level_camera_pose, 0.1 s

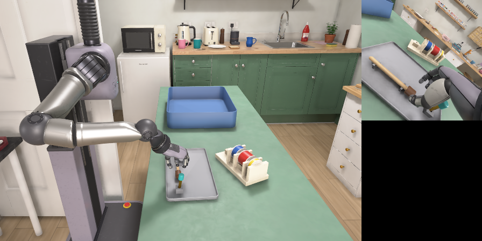R -14 525 739, -1 98 21, 100 -1 6, 21, tips 13 16 104, 13 63 105, 5 36 63, -8 34 55. Base. Camera 583, 0 43 90, 100 1 0
R497631435499598521600499506021t500500500i500500500m500500500r500500500 B500500500

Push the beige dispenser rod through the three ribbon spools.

R497632435499598521600500506021m500500499r500500499
